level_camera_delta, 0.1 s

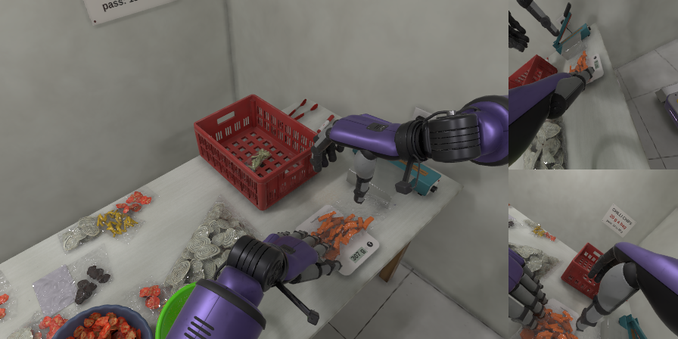R 180 674 647, -23 95 19, -65 -30 70, 109, tips 16 -17 216, 36 118 219, 7 118 219, -22 114 212, -48 117 191. L 61 890 404, -7 99 -10, -56 -12 -82, 51, tips 97 -182 130, 46 -251 169, 9 -266 181, -31 -254 171, -69 -211 154. Camera 937, -3 71 71, 100 4 0

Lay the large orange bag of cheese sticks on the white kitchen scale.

R500500500500500500499t500500500i500500500m500500501r500501500l500501500 L495486497498499501499t500500500i500500500m499500500r500500500l499496494
